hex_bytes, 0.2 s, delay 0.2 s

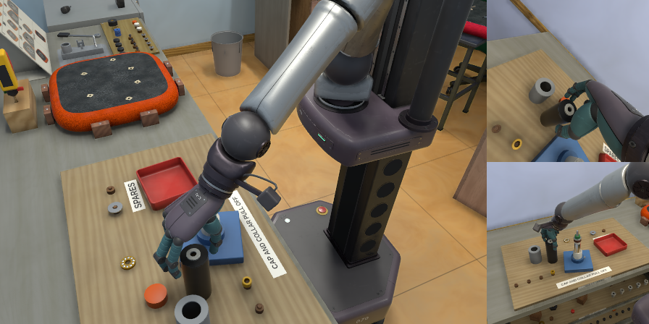R -88 577 419, -2 100 -1, -82 -3 -57, 62, tips 15 8 124, 24 85 125, 6 86 126, -10 41 65, -21 39 59. Camera 1478, 0 65 76, 100 0 0

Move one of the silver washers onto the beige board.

7F480771A8008008005A7800800800800800800800800800800800800800800800
